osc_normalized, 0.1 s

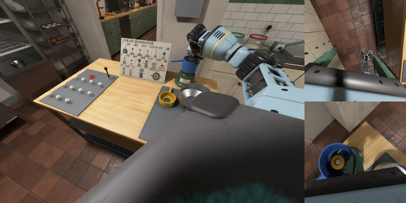R 451 -715 1039, -2 -51 -86, -100 4 1, 5. L 473 410 1160, 0 0 -100, 0 -100 0, 110. Base. Head -40 48. Camera 141 -51 1374, 51 -43 -74, -64 -77 0

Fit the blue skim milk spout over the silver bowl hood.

[-0.003, 0.001, -0.046, 0.000, 0.000, 0.000, 1.00, 0.000, 0.000, 0.000, 0.000, 0.000, 0.000, -1.00, 0.000, 0.000, 0.000, 0.000, 0.000]
